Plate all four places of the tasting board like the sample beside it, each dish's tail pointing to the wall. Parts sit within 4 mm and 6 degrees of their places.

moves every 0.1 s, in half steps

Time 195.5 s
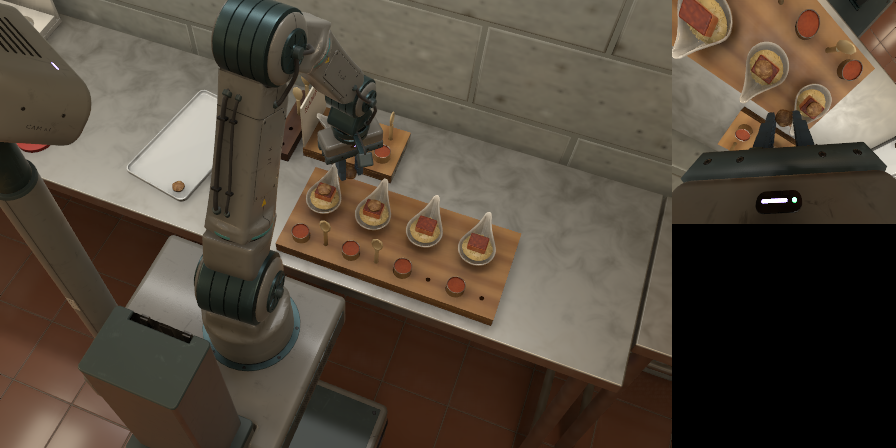C558 R504792460499600500407499464024e475661418

R610500433499498497500
R607502435
R602504437500498500500
R587512448500498500500
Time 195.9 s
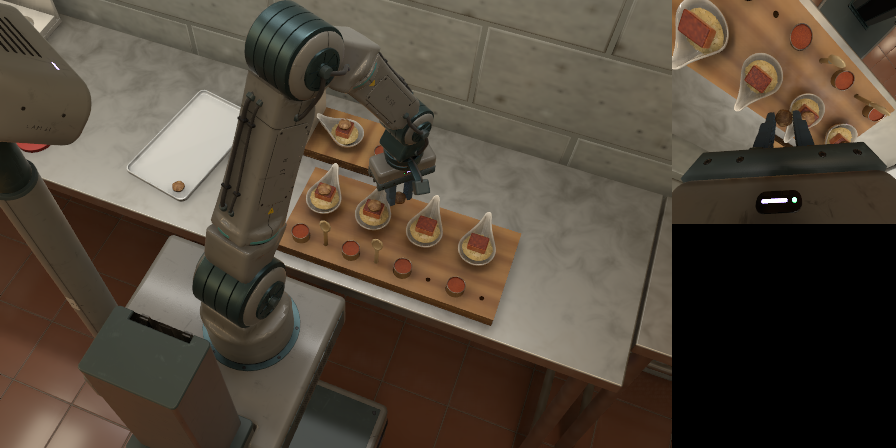C558 R526792446500600500407500462024e486662413

R568522458
R543526474
R523522485
R510514495
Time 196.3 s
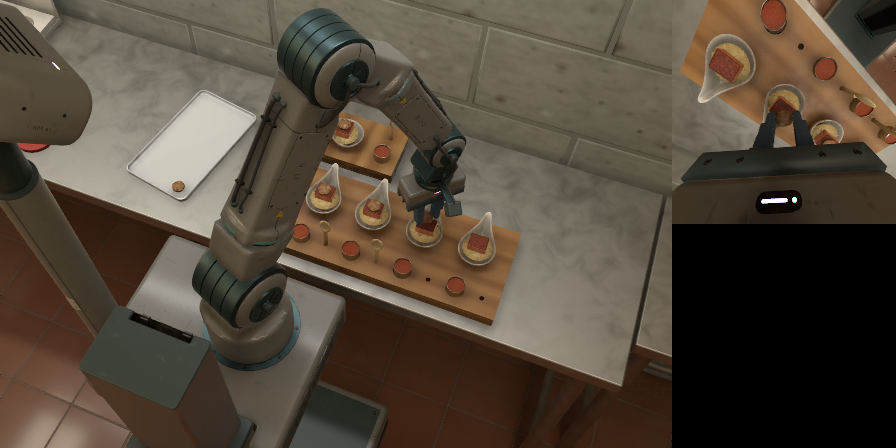C558 R537797440500600500408500462024e494665414

R502508501
R500504500
hold
hold
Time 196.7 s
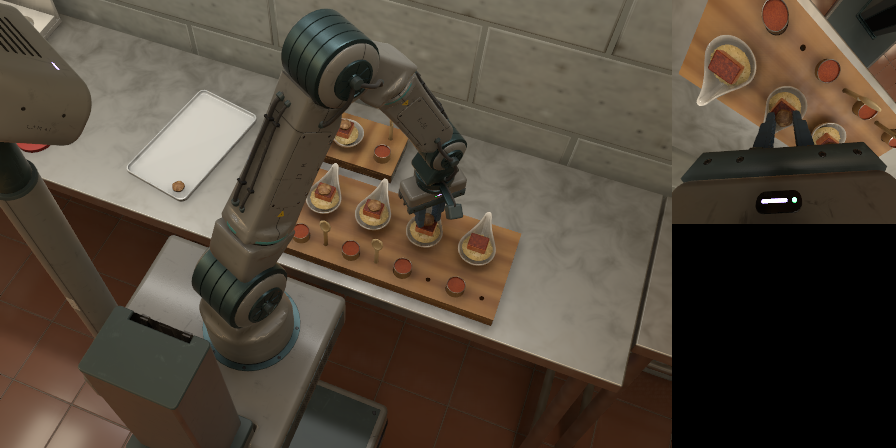C558 R537798439500600500408500462024e495666415

hold
R499504502
R497510501
R497512501
R498510499
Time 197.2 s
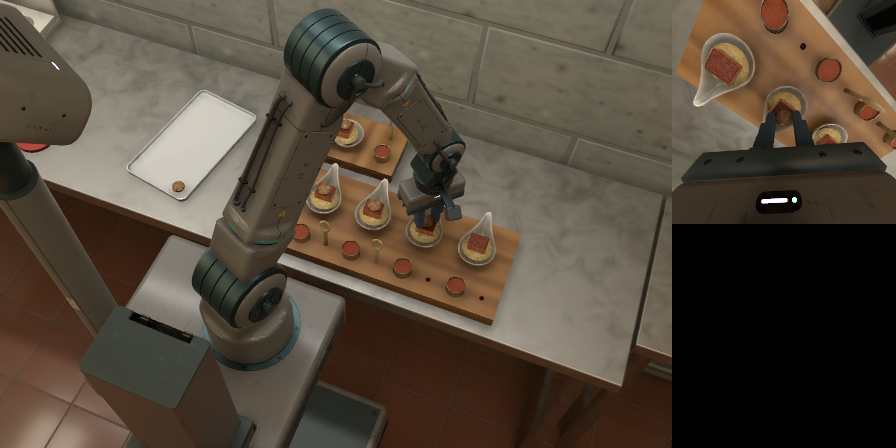C558 R537800440500600500408500462024e496667415

R501508498
R500506500
hold
R500500500
